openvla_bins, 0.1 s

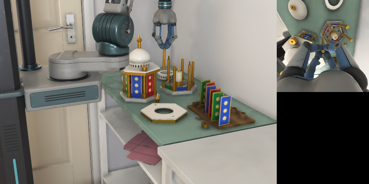R 114 -208 1623, 1 95 31, 80 18 -57, 6, tips 0 -12 156, 13 0 157, 0 13 157, -12 0 157. Base. Camera 1304, -1 -95 -33

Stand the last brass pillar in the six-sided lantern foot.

128 131 129 128 128 128 0 128 128 128 128 128 128 128 128 128 128 128 128 128 128 128
